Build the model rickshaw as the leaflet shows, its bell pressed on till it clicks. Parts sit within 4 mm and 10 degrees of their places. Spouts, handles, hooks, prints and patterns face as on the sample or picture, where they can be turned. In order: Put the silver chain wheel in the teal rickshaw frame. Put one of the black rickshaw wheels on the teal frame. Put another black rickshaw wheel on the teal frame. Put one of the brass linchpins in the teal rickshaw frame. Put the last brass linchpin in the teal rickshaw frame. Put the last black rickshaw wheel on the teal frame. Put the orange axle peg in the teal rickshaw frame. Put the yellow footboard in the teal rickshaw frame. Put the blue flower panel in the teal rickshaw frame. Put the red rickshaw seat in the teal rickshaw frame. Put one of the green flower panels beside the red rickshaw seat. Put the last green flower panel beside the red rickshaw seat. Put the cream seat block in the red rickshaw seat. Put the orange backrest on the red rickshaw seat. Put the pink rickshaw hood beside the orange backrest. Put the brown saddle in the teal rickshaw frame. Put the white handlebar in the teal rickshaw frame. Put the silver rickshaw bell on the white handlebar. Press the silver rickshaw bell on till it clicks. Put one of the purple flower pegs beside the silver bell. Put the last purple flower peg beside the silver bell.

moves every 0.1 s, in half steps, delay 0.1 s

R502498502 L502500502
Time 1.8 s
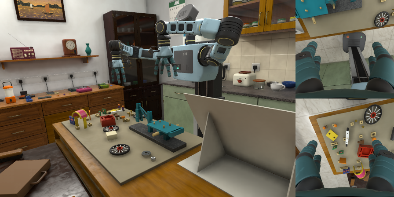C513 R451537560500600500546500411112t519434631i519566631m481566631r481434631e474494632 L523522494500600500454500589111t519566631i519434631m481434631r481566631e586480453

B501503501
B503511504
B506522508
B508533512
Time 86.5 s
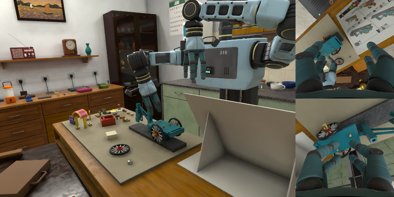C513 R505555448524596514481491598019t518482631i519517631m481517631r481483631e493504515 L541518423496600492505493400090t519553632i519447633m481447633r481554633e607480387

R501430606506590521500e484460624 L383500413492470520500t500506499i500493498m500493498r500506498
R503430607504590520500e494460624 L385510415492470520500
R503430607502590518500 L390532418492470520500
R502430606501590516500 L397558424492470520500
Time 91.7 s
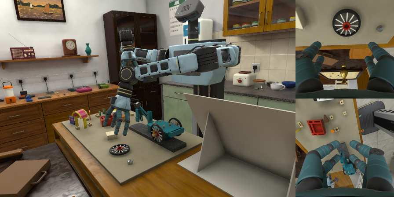C513 R473525532505599489595499530021t518482631i519518631m481519631r481482631e467494610 L464568430468592478554499416098t519557631i519443631m481443631r481557631e558505435

R482496471479570478500 L506520499503546495500
R482496469478576474500 L506518499502546498500
R479496467480578469500 L506520499502546498500
R477498468479578465500 L506520501502548500500
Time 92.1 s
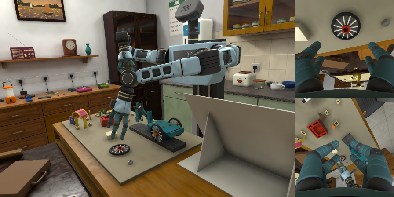C513 R470525527510596475599487492021t518481631i519519631m481519631r481481631e469496613 L465572430466593488531499405098t519557631i519443631m481443631r481557631e559508434

R477496468480578463500 L504520501502548500500
R477498468482576459500 L506520501502546502500
R479498467483574456500 L506522499500546502500
R481498467482572452500 L506520499501546504500
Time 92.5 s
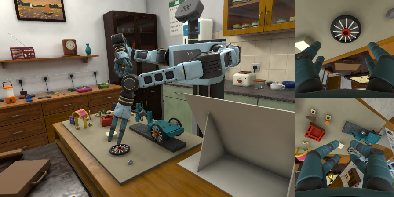C513 R466525521516590459582465455021t518481631i519519631m481519631r481481631e470498615 L465575430464593498505500400098t519557631i519443631m481443631r481557631e560511433

R481500467484570452500 L504520499501546506500
R483502467486566452500 L504520501501546506500
R486504470489558453500 L504520501502546508500
R490506471490550457500 L506520501502544508500
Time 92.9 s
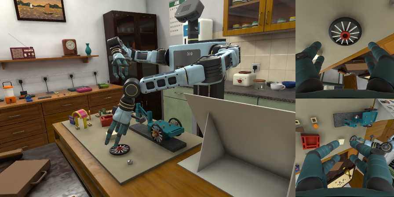C513 R463525515520581445547443433021t518481631i519519631m481519631r481481631e471500617 L465579431463592508479500402098t519557631i519443631m481443631r481557631e561515433

R497514474491538465500 L506514501501532506500
R503518475493526475500
R505516483497514486500
hold
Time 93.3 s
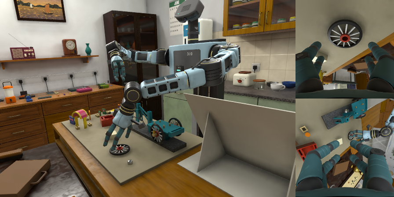C513 R462527511523574437521433429021t518481631i519519631m481519631r481481631e471501617 L465581431462591515463500407098t519557631i519443631m481443631r481557631e561518433

hold
R504500499500502500500
hold
hold
